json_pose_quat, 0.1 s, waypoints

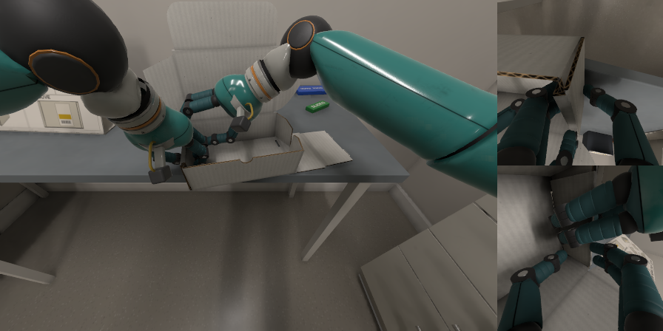R 478 105 826, 4 79 -61, -14 61 78, 35, tips 0 -28 146, 12 22 145, -12 27 147. L 444 122 784, 43 -6 -90, -14 98 -13, 5, tips 0 12 145, 12 -11 147, -12 -10 146. Base. Head 0 45. Camera 189 0 1019, 71 0 -71, 0 -100 0
{"right": {"position": [0.478, 0.105, 0.826], "rotation": [0.051, -0.056, 0.897, 0.437], "gripper": 0.035, "thumb": [0.000, -0.028, 0.146], "index": [0.012, 0.022, 0.145], "middle": [-0.012, 0.027, 0.147]}, "left": {"position": [0.444, 0.122, 0.784], "rotation": [0.216, -0.081, 0.972, -0.049], "gripper": 0.005, "thumb": [0.000, 0.012, 0.145], "index": [0.012, -0.011, 0.147], "middle": [-0.012, -0.010, 0.146]}, "base": [0.000, 0.000, 0.000], "head": [-0.001, 0.783]}

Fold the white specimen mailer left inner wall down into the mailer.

{"right": {"position": [0.478, 0.102, 0.826], "rotation": [0.054, -0.052, 0.898, 0.433], "gripper": 0.033, "thumb": [0.000, -0.028, 0.145], "index": [0.012, 0.016, 0.143]}, "left": {"position": [0.444, 0.124, 0.783], "rotation": [0.214, -0.082, 0.972, -0.047], "gripper": 0.000, "thumb": [0.000, 0.004, 0.142], "index": [0.012, -0.005, 0.145], "middle": [-0.012, -0.001, 0.142]}, "base": [0.000, 0.000, 0.001], "head": [-0.010, 0.772]}
